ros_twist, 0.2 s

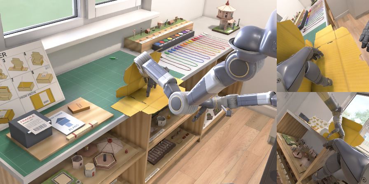R 375 -48 701, 53 43 -73, 57 46 68, 96, tips 15 -10 124, 21 104 125, 4 104 125, -13 104 122, -28 103 103. L 570 10 783, -1 0 -100, -32 95 0, 84, tips 15 3 124, 21 -96 125, 4 -96 125, -12 -97 122, -28 -97 106. Base. Camera -199 1167 1572, 51 -70 -50, -78 -62 6

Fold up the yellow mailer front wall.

right_twist: {linear: {x: 0.077, y: 0.022, z: -0.034}, angular: {x: 0.06, y: -0.03, z: 0.02}}
right_gripper: {position: 0.096}
right_thumb: {thumb_x: 0.000, thumb_y: 0.000, thumb_z: 0.000}
right_index: {index_x: 0.000, index_y: 0.000, index_z: 0.000}
right_middle: {middle_x: 0.000, middle_y: 0.000, middle_z: 0.000}
right_ring: {ring_x: 0.000, ring_y: 0.000, ring_z: 0.000}
right_little: {little_x: 0.000, little_y: 0.000, little_z: 0.000}
left_twist: {linear: {x: 0.002, y: 0.000, z: -0.070}, angular: {x: 0.00, y: 0.00, z: 0.00}}
left_gripper: {position: 0.084}
left_thumb: {thumb_x: 0.000, thumb_y: 0.000, thumb_z: 0.000}
left_index: {index_x: 0.000, index_y: 0.000, index_z: 0.000}
left_middle: {middle_x: 0.000, middle_y: 0.000, middle_z: 0.000}
left_ring: {ring_x: 0.000, ring_y: 0.000, ring_z: 0.000}
left_little: {little_x: 0.000, little_y: 0.000, little_z: 0.000}
cmd_vel: {linear: {x: 0.000, y: 0.000}, angular: {z: 0.00}}
